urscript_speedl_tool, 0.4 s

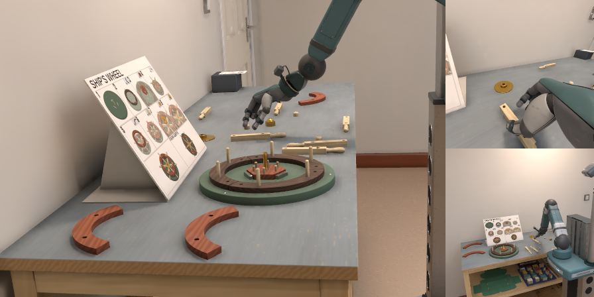R 53 371 1682, -53 79 -30, -49 0 87, 20, tips 15 22 124, 15 72 126, 6 43 75. Base. Camera 417, -2 25 97, 100 7 0

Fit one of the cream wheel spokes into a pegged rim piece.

speedl(in_tool([-0.036, 0.000, 0.043, -0.02, 0.01, -0.01]), a=5)
rq_move(201)
set_thumb([0.000, 0.000, 0.000])
set_index([0.000, 0.000, 0.000])
set_middle([0.000, 0.000, 0.000])
set_base([0.000, 0.000, 0.000])
